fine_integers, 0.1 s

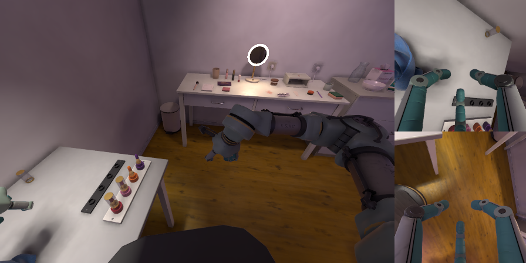R 490 -141 150, 39 7 -92, 43 -90 11, 49, tips 0 -33 146, 28 16 146, -28 17 146. L 365 496 146, 38 32 -87, 72 49 50, 43, tips 0 30 146, 25 -15 146, -26 -15 147. Base. Camera 110 -9 587, 77 -10 -63, -13 -99 0
49010,-14112,14999,29708,7118,6361,4886,0,-3285,14613,2763,1601,14605,-2798,1656,14639,36518,49566,14561,13230,25396,7089,4326,0,2973,14631,2512,-1499,14626,-2611,-1458,14663,0,0,0

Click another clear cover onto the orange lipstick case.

48963,-14099,15028,29704,7117,6368,4934,0,-3255,14601,2817,1610,14601,-2899,1687,14635,36217,50141,14539,12806,25588,7043,4322,0,2985,14631,2547,-1508,14636,-2606,-1445,14669,2,-2,0
